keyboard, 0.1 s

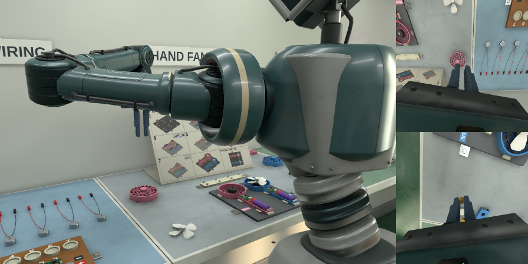R 389 342 1033, 0 100 0, -89 0 46, 10. L -159 185 859, 0 100 1, -95 0 -31, 12. Base. Camera 417, 0 21 98, 100 -1 0

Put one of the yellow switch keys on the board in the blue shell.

R> a22 s12 q5 x2
